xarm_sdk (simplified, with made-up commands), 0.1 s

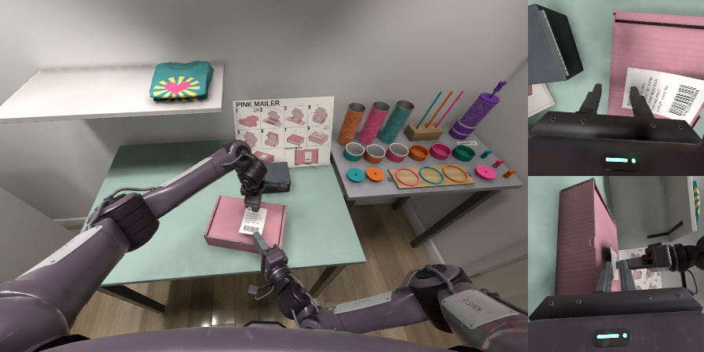R 415 31 107, 85 49 -16, 20 -4 98, 13. L 555 37 97, 16 -3 -99, -98 15 -16, 47. Base. Camera 129 2 785, 62 1 -78, 2 -100 0
right.set_servo_cartesian([414.7, 31.0, 107.3, 99.3, -7.5, 118.8])
right.set_gripper_position(103)
left.set_servo_cartesian([554.6, 37.4, 96.7, -170.6, -0.1, -98.7])
left.set_gripper_position(365)
base.move(0.0, 0.0, 0.0)

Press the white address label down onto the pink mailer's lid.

right.set_servo_cartesian([391.5, 27.4, 118.5, 99.2, -7.5, 118.8])
right.set_gripper_position(412)
left.set_servo_cartesian([554.1, 37.8, 96.3, -170.0, -0.2, -98.7])
base.move(-0.1, 0.0, 0.0)
